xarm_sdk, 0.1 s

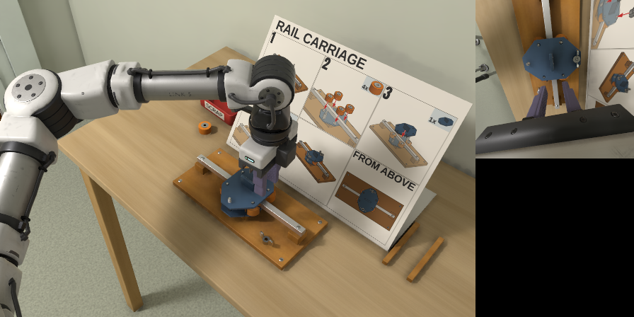R 754 1 102, 0 0 -100, 98 20 0, 30. Base. Camera 334 -392 748, 47 52 -71, 75 -66 0
arm.set_servo_cartesian([754.4, 1.4, 101.9, 179.8, 0.0, 101.8])
arm.set_gripper_position(232)
base.move(0.0, 0.0, 0.0)

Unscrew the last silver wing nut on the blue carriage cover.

arm.set_servo_cartesian([787.4, 36.9, 99.6, 179.8, 0.0, 96.8])
